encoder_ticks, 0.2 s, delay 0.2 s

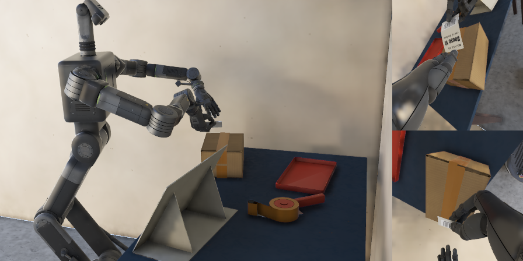R joints 66 12 -83 96 44 -61 -154, 491 146 995, 54 80 -24, -2 -27 -96, 0, tips 15 40 124, 24 50 125, 6 50 124, -10 43 56, -22 42 51. L joints 49 72 -57 89 110 -59 -57, 445 377 961, 2 -3 -100, -49 87 -3, 29, tips 55 -104 74, 26 -143 97, 4 -153 103, -18 -145 97, -40 -122 86. Torso joints 377. Base. Camera 494 -1868 1592, -4 95 -30, 100 3 -4
2801,2186,1107,3135,2547,1354,293,0,15,40,124,24,50,125,6,50,124,-10,43,56,-22,42,51,2607,2871,1404,3062,3304,1378,1397,29,55,-104,74,26,-143,97,4,-153,103,-18,-145,97,-40,-122,86,377,0,0,2048

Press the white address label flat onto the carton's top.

2802,2187,1107,3135,2549,1352,292,0,17,56,118,21,41,122,5,43,119,-11,43,56,-22,42,51,2606,2873,1405,3062,3306,1378,1395,29,55,-104,74,26,-143,97,4,-153,102,-17,-144,98,-41,-124,84,377,0,0,2048
